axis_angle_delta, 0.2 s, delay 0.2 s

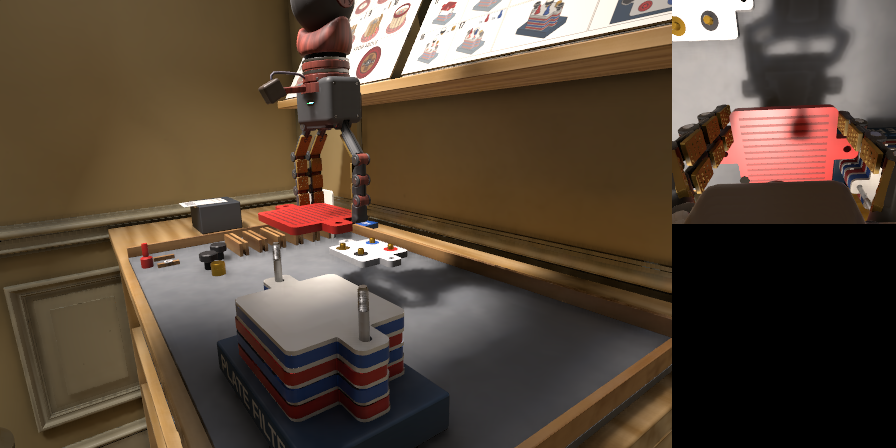R 569 221 138, 0 0 -100, 16 -99 0, 119. Camera 350 -313 252, 38 90 -23, 92 -39 -4

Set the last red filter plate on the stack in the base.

position: -2.6 -10.1 2.9; rotation: -0.30 0.95 -0.01 0.5; gripper: 11.0
